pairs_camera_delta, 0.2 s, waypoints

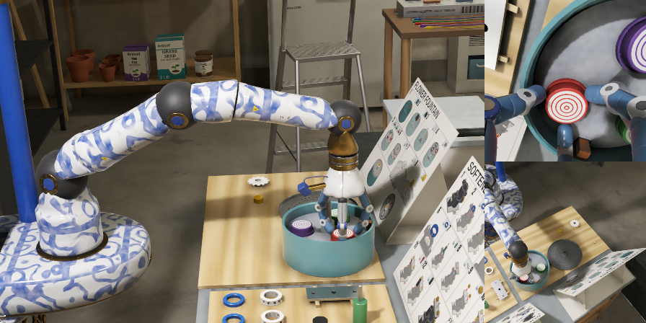R 213 146 1701, 5 93 38, 15 -38 91, 48, tips 0 -31 146, 27 16 146, -28 16 147. Base. Camera 879, -5 -92 -38

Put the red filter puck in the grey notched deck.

position x=-1 y=-6 z=-3 grip=+1 thumb thumb_x=+0 thumb_y=-2 thumb_z=+0 index index_x=+1 index_y=+0 index_z=+0 middle middle_x=-1 middle_y=+0 middle_z=+0
